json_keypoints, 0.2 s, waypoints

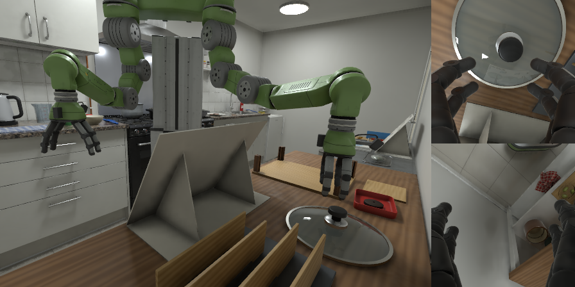R 383 -251 1000, 0 0 -100, 0 100 0, 126, tips 18 -74 147, 18 74 147, -18 74 147, -18 -74 147. L 520 516 970, 1 1 -100, 93 -37 1, 69, tips 19 42 146, 18 -43 145, -18 -42 145, -18 43 145. Base. Camera 1051 209 1192, -98 0 -22, -1 100 4
{"right": {"points": [383.6, -250.7, 1120.3, 383.4, -323.8, 1000.4, 383.4, -177.7, 1000.3], "thumb": [18.4, -73.8, 146.7], "index": [18.4, 73.7, 146.7], "middle": [-18.4, 73.7, 146.7], "ring": [-18.4, -73.6, 146.7]}, "left": {"points": [518.6, 515.7, 1089.9, 561.4, 499.8, 970.4, 479.2, 532.9, 969.4], "thumb": [18.9, 42.0, 145.5], "index": [18.4, -42.6, 145.0], "middle": [-18.4, -42.5, 144.8], "ring": [-18.4, 42.6, 145.0]}, "base": [0.0, 0.0, 0.000]}

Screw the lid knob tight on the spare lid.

{"right": {"points": [383.1, -251.1, 1120.3, 383.0, -324.1, 1000.3, 383.1, -178.0, 1000.4]}, "left": {"points": [495.2, 498.6, 1126.3, 540.1, 489.9, 1006.4, 450.7, 508.1, 1006.3], "thumb": [18.9, 43.6, 146.2], "index": [18.4, -43.5, 146.0], "middle": [-18.4, -43.4, 145.8], "ring": [-18.4, 43.5, 146.0]}, "base": [0.1, 0.1, 0.000]}
